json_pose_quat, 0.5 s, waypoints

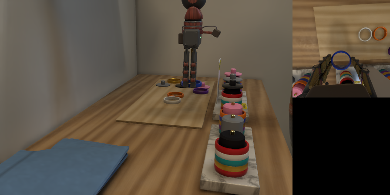R 538 -39 135, 0 -1 -100, -10 -99 1, 71. Base. Camera 505 1030 372, 17 -95 -27, -98 -18 -1
{"arm": {"position": [0.538, -0.039, 0.135], "rotation": [0.004, 0.999, -0.050, 0.001], "gripper": 0.071}, "base": [0.000, 0.000, 0.000]}

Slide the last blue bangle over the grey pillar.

{"arm": {"position": [0.473, 0.151, 0.165], "rotation": [-0.001, 0.999, -0.050, -0.002], "gripper": 0.061}}
